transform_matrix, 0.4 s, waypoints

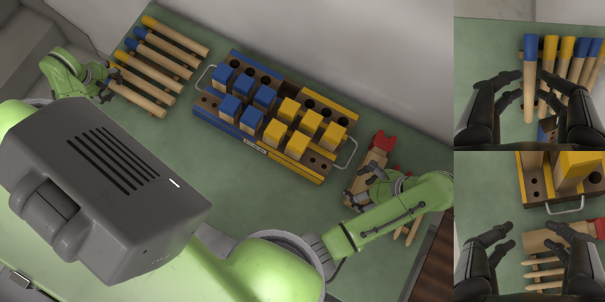R 428 -316 121, 2 44 -90, 99 -16 -6, 52, tips 18 -34 146, 18 34 146, -18 34 146, -18 -34 146. L 367 441 80, 34 -1 -94, 94 -4 34, 26, tips 19 22 145, 18 -19 145, -18 -19 145, -18 20 144. Base. Camera 50 -157 1199, 26 17 -95, 50 -87 -2
right matrix: 0.168 0.986 0.021 0.428 0.883 -0.160 0.441 -0.316 0.438 -0.056 -0.897 0.121; gripper: 0.052; thumb: 0.018 -0.034 0.146; index: 0.018 0.034 0.146; middle: -0.018 0.034 0.146; ring: -0.018 -0.034 0.146
left matrix: 0.040 0.939 0.341 0.367 0.999 -0.037 -0.013 0.441 0.001 0.341 -0.940 0.080; gripper: 0.026; thumb: 0.019 0.022 0.145; index: 0.018 -0.019 0.145; middle: -0.018 -0.019 0.145; ring: -0.018 0.020 0.144
base: 0.000 0.000 0.000

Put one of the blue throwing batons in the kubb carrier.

right matrix: 0.168 0.986 0.021 0.427 0.883 -0.160 0.441 -0.316 0.438 -0.056 -0.897 0.121; thumb: 0.018 -0.033 0.146; ring: -0.018 -0.033 0.146
left matrix: 0.038 0.939 0.342 0.367 0.999 -0.036 -0.011 0.442 0.002 0.342 -0.940 0.079; gripper: 0.038; thumb: 0.019 0.027 0.147; index: 0.018 -0.027 0.147; middle: -0.018 -0.027 0.147; ring: -0.018 0.027 0.146
